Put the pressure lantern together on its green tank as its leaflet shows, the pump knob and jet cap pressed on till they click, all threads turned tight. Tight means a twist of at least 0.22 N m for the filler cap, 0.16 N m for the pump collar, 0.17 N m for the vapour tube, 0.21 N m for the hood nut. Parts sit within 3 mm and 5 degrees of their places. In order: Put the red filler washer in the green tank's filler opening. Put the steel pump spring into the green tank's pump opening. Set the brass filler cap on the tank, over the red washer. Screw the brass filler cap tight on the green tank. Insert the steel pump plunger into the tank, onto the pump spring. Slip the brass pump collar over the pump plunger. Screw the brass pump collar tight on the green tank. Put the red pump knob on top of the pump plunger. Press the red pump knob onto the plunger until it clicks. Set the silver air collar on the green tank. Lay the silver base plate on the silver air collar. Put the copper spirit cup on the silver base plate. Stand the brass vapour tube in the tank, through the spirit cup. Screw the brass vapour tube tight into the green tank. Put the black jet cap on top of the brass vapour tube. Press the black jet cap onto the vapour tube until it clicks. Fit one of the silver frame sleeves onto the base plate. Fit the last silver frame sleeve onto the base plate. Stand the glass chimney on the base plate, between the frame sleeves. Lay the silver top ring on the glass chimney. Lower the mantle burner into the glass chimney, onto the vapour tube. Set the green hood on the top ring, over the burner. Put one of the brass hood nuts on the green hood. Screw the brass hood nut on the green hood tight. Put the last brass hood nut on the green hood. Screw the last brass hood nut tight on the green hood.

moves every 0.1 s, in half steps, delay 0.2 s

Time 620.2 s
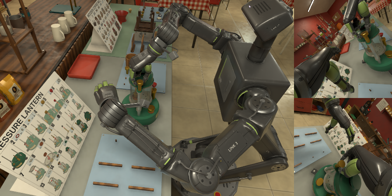C545 R496634408498600501406499465012t513527624i518563625m506545569r490542562l478541556e537596491 L471640381489593536529538412096t515524616i521382617m504382618r488381614l472386595e542633311

Rt502496500i499505500
R502498502t497497500i503503500
Rt489500500i510500500
Rt484505500i515495500
Rt485508500i513492500
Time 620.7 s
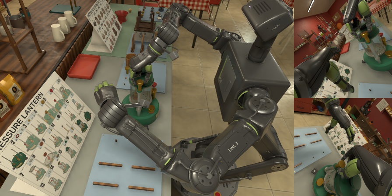C545 R496634408498600501406499465018t516524624i515568625m506545569r490542562l478541556e537596491 L471640381489592536529538412096t515524616i521382617m504382618r488381614l472386595e542633311

Rt493509499i506492499
Rt503511499i498490498
Rt509513499i493488497
Rt512508500
hold
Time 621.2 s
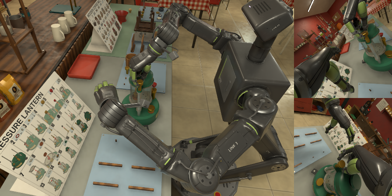C545 R496634408498600501406499465004t499533624i531558625m506545569r490542562l478541556e537596491 L471640381489592536529538412096t515524616i521382617m504382618r488381614l472386595e542633311

Rt511506499i495492497
Rt511507498i494492496
Rt512507498i493492496
Rt512509497i493491496
Rt512510497i493490496
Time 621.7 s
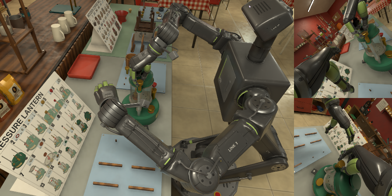C545 R496634408498600501406499465005t504532625i527559625m506545569r490542562l478541556e538596491 L471640381489592536529538412096t515524616i521382617m504382618r488381614l472386595e541633311

Rt511512496i494489496
Rt510513496
Rt505500500i497501500
Rt504498500i499503500
Rt502496500i499505500
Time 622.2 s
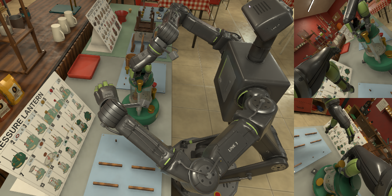C545 R496634408498600501406499465013t513527625i516563625m506545569r490542562l478541556e537596491 L471640381489592536529538412096t515524616i521382617m504382618r488381614l472386595e542633311

Rt499497499i501503499
Rt492499500i507501500
Rt485503500i513497500
Rt484508500i515493500
Rt490509499i509492499
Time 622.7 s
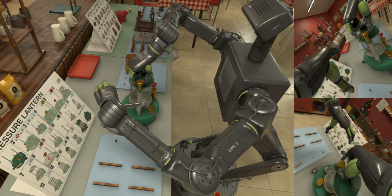C545 R496634408498600501406499465019t514523624i517568625m506545569r490542562l478541556e537596491 L471640381489592536529538412096t515524616i521382617m504382618r488381614l472386595e542633311

Rt499510500i501491499
Rt507511499i494489497
Rt510512499i493488497
Rt510506499i495492497
Ri495492497
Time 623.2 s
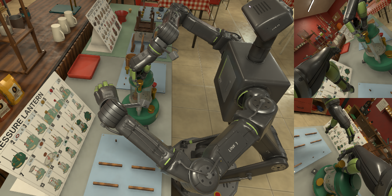C545 R496634408498600501406499465001t501535624i530558624m506545569r490542562l478541556e537596491 L471640381489592536529538412096t515524616i521382617m504382618r488381614l472386595e542633311

Rt511505499i494492497
Rt511506498i493492496
Rt512508497i493492496
Rt512509497i493491496
Rt512511496
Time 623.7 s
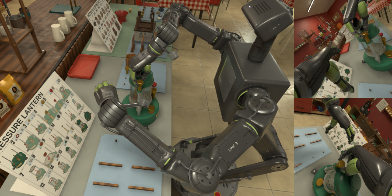C545 R496634408498600501406499465006t505531624i525560625m506545569r490542562l478541556e537596491 L471640381489592536529538412096t515524616i521382617m504382618r488381614l472386595e541633311

Ri496489496
Rt509513496
Rt504499500i498502500
Rt502496500i499505500
hold
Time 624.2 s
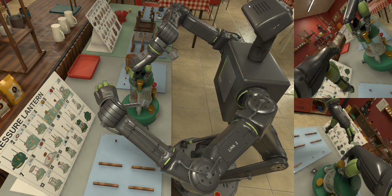C545 R496634408498600501406499465013t515527624i516564625m506545569r490542562l478541556e537596491 L471640381489593536529538412096t515524616i521382617m504382618r488381614l472386595e542633311

R502498502t495498500i504503500
Rt488501500i511499500
Rt483506500i515494500
Rt486508500i513492500
Rt495509499i504491499
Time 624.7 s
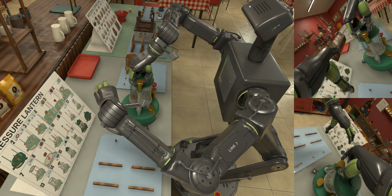C545 R496634408498600501406499465019t511523624i520568625m506545569r490542562l478541556e537596491 L471640381489592536529538412096t515524616i521382617m504382618r488381614l472386595e542633311

Rt505511499i497489498
Rt510513499i493488497
Rt511507500
Ri494492497
Rt510505499i494492497
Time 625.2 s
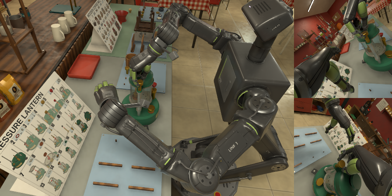C545 R496634408498600501406499465002t501534624i530557625m506545569r490542562l478541556e537596491 L471640381489592536529538412096t515524616i521382617m504382618r488381614l472386595e542633311

Rt511506498i493492496
Rt512508498i493492496
Rt512509497i493491496
Rt512511497i494490496
Rt511512496i495489496
